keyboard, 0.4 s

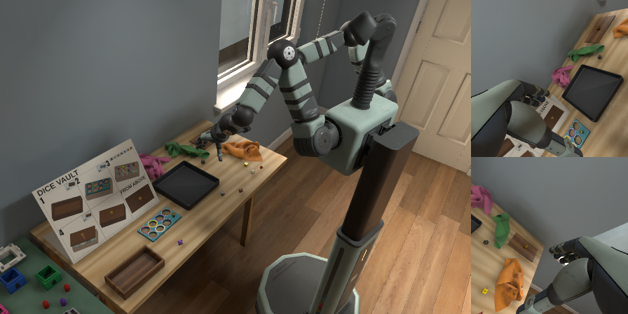R 144 785 1415, 0 100 0, -68 0 74, 81, tips 13 -10 103, 18 89 104, 3 90 105, -11 90 102. L -23 841 1090, 0 100 0, 68 0 -74, 81, tips 13 10 103, 18 -89 104, 3 -90 105, -11 -90 102. Base. Camera 1194, 5 62 79, 100 -8 0

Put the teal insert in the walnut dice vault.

R> a1 L> a1 B 35 95 0.0
